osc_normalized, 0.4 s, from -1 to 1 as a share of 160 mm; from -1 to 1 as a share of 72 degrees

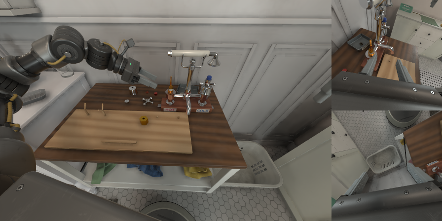R 472 -360 271, 0 0 -100, 0 100 0, 110. L 530 191 208, 31 -78 -53, -93 -37 0, 53. Base. Head 16 44. Camera 128 23 458, 69 20 -70, 28 -96 0

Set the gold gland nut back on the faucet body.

[0.000, 0.000, 0.000, 0.000, 0.000, 0.000, -1.00, -0.316, 0.175, -0.434, -0.001, 0.004, -0.016, 0.03, 0.000, 0.000, 0.000, 0.000, 0.000]
